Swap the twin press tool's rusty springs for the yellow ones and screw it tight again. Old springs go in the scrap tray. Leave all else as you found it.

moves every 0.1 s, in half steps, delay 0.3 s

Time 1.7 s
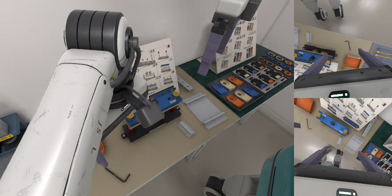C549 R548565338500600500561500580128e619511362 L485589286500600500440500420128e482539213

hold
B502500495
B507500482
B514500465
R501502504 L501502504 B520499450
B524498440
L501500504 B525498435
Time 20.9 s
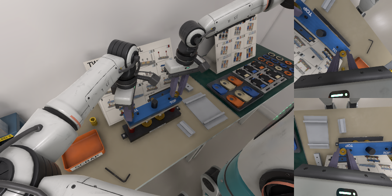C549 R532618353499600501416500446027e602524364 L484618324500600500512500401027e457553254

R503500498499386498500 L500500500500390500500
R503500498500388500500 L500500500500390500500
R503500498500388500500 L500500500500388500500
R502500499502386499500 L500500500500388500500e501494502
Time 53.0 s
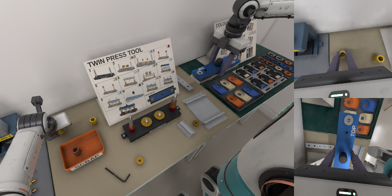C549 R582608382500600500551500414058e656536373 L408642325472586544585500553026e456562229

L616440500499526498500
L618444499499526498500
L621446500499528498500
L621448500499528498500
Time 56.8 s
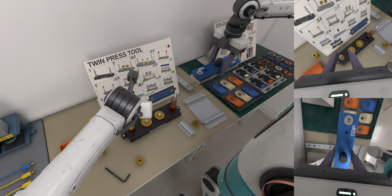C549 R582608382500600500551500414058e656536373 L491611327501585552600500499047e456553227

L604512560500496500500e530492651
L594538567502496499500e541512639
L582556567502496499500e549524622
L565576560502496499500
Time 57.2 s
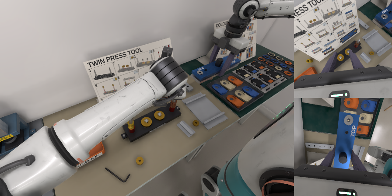C549 R582608382500600500551500414058e656535373 L514605338499586552600500502050e459549258

R501486497 L545590549502496499500
L524584527
L508570509
L500556500503500501500
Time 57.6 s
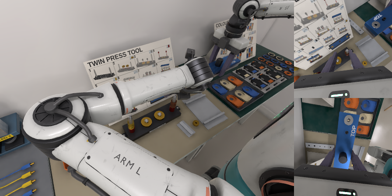C549 R582608382500600500551500414058e656536373 L530619352497586551600500506050e469557280

L501542497502500499460
L501524497502500499460
L499508498500500500460
hold
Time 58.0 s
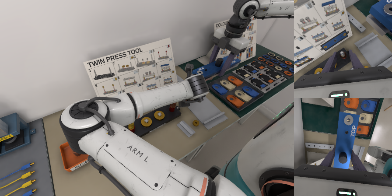C549 R582608382500600500551500414058e656536373 L532634355496585552600500507050e471566281

L501496497500500500461
hold
hold
hold
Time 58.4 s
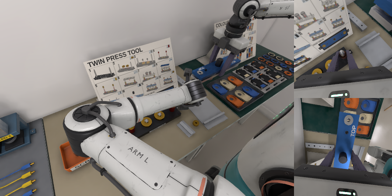C549 R582608382500600500551500414058e656536373 L532636354497586552600500507025e471566281

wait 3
L499476498e498482501
L499450498e497464502
L501428497
L501418497
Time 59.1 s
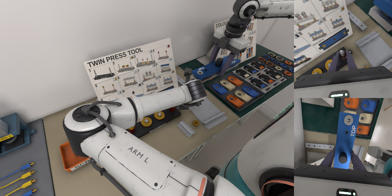C549 R582608382500600500551500414058e656536373 L532635354497586552600500507025e471565281

L502414499
L498418497500498500500
L479436487495486496500
L457456476490472492500e489466481
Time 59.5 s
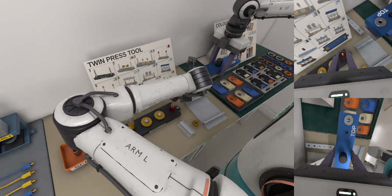C549 R582608382500600500551500414058e656536373 L532619354497585552600500507025e470555281

L428474462486458490500
L402486448485448489500
L387498441483440490500
L385506438482438491500
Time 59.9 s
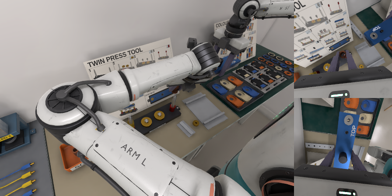C549 R582608382500600500551500414058e656536373 L523607350492589545596496526025e467549277

L385514438484436494500
L385518438487436499500e480502446
L385522438488436503500e485502452
L388526438489436505500e488508457
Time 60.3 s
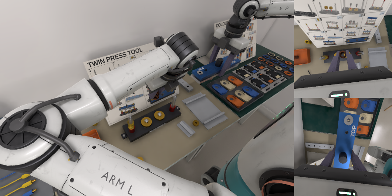C549 R582608382500600500551500414058e657536373 L502607338483594530578494562025e460549263

L389532440492436506500e490510456
Re497498499 L390534442494436509500
L392538441496436515500
L396544443498438518500
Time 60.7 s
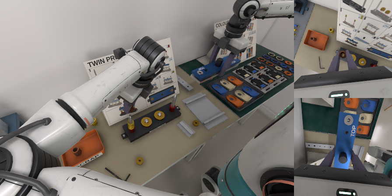C549 R582608382500600500551500414058e657536373 L477613325472596510539501592025e457551252

L401558444499440520500
L409566451500440522500
L430574461501444523500
L455578473503454522500
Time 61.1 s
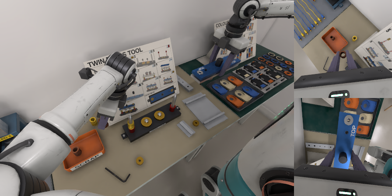C549 R582608382500600500551500414058e656536373 L453622313462592492492506599025e456555247

L478572486503474515500
L495558496
L502540499
L502528499500500500512
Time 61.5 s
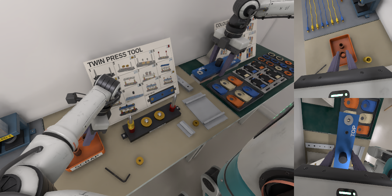C549 R582608382500600500551500414058e657536373 L440639305455586476454501589025e457563250

L500516500500500500500
hold
hold
hold
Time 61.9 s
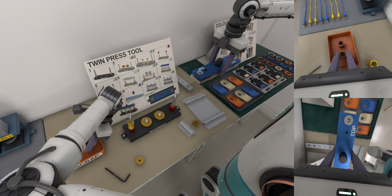C549 R582608382500600500551500414058e657536373 L439647305454585475452500588025e458566252

hold
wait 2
L501474497
L500450500501504497503
L502446506499522488500
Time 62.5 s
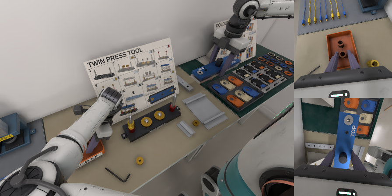C549 R582608382500600500551500414058e656536373 L439647305454585475453500588037e458566252

L502456513496540481506
L499470523499556477500
L500482532499568474510e495478467
Re499492498 L501490538500572476500
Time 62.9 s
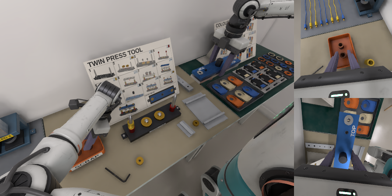C549 R582608382500600500551500414058e656536373 L440638306456588480463503593037e456561247

L501492540504574481503
L499496542507576486500
L499498542508576487500
L499498542510576493500
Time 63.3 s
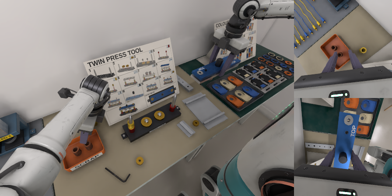C549 R582608382500600500551500414058e656535373 L440634315469595502521505598050e456557240

L499500542512576497500
L501502540517576500500
L500504539519574504500
L500508539521574510500
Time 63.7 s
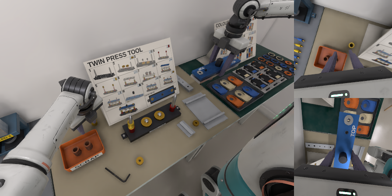C549 R582608382500600500551500414058e656535373 L440634324480596520566498575050e456558235

L500510539523572513500
L502512528523562513500
L501514519521550513500
L500510507513530508500
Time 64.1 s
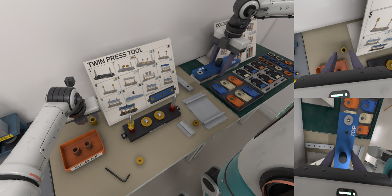C549 R582608382500600500551500414058e657535373 L440636333494591541596494527050e456561232

hold
L502498499501502502500
hold
L501502497
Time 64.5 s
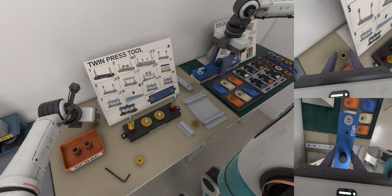C549 R582608382500600500551500414058e656535373 L439638337502585552600500497050e456563230

L501520497
L501538497
L500544500
L499540498500500500460
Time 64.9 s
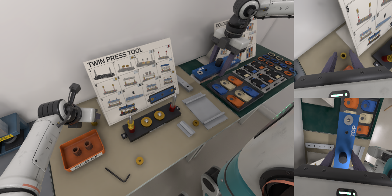C549 R582608382500600500551500414058e656535373 L440639337501585552600500497050e456564230

L501524497500500500460
L501506497500500500460
L500498500500500500460
L500498500502500499476
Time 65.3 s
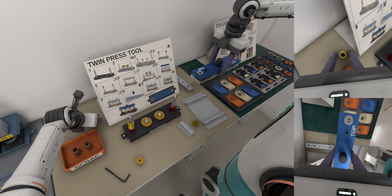C549 R582608382500600500551500414058e656535373 L440648337502586552600500496050e457567232

Le498492501
hold
hold
hold
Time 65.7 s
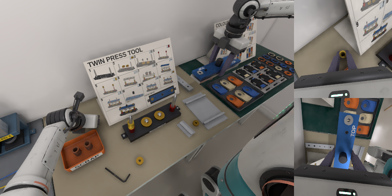C549 R582608382500600500551500414058e656536373 L440648337502585552600500497024e456566233

hold
hold
L502472499
L509444499
L534422504500498500500
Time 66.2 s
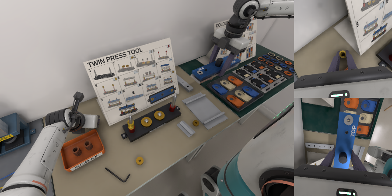C549 R582608382500600500551500414058e656536373 L440648337502585552600500496024e456566233

L564412509500496500500
L589416517498496501500
L604428518500496500500
L613440520
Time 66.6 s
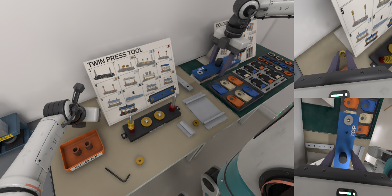C549 R582608382500600500551500414058e656536373 L447633338501585552600500498024e456561229

L616450520499498498500
L619456523499496498500e497480553
L621462522
L623466520502498499500
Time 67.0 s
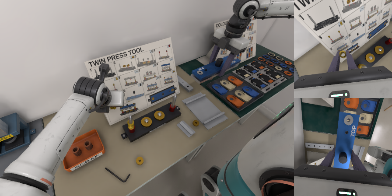C549 R582608382500600500551500414058e656536373 L471620343499585552600500501024e456557234

L624470522502496499500
L624474522
L624480522499496498500e529486606
L623486520e541484610
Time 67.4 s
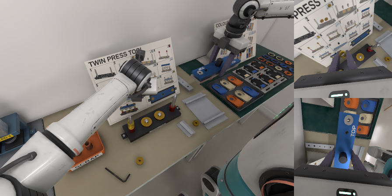C549 R582608382500600500551500414058e656536373 L498612348498585552600500504024e457554250

L617492519502498499500e549490604
L589502514502498499500e544496579
L557510509e532504551
L527508504
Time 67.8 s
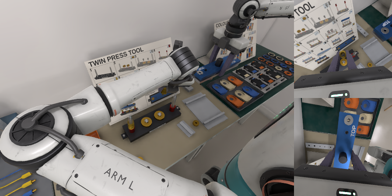C549 R582608382500600500551500414058e656535373 L524609353497585552600500506024e465552274

L507502500
hold
hold
L499514496
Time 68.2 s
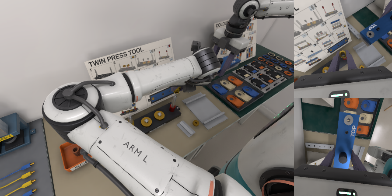C549 R582608382500600500551500414058e656535373 L532611355497585552600500506024e470552281

L499530496
L499538496
L501542497
L499552498
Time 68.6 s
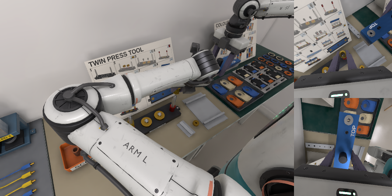C549 R582608382500600500551500414058e656535373 L532614355497585552600500506024e469554281

L499560498
L501558497e507530503
L501552497e507526503
L501540497e506522501
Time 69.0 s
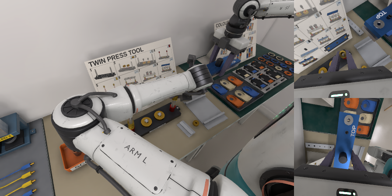C549 R582608382500600500551500414058e657535373 L532626355497585552600500506024e470561281

L501528497500500500522
L501514497
hold
hold
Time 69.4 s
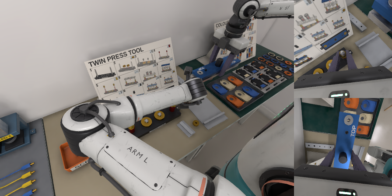C549 R582608382500600500551500414058e656535373 L532635354497585552600500507024e471566281

hold
hold
L499476498
R497486495 L499448498499496498500
R478482486 L496424491494486492500
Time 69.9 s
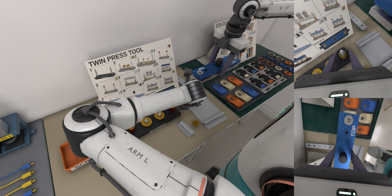C549 R582608382500600500551500414058e656536373 L532636354497585552600500507046e471566281

R454480471 L490412478489474483500e490450492
R426478456e428478508 L471418454485464481500
R408476444e410476506 L456436428484460480500
R401474439e402478502 L442464409481456479500
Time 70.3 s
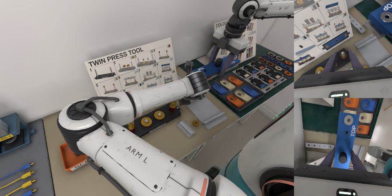C549 R579608380500600500551500414058e652534374 L532624353497587549599496514046e469558280

R401478439e400482495 L436490396479452480500
R401480439e397484488 L435514394480452482500
R402482441e399486479 L435532394479452483500
R401482439e400492474 L436544396478450486500
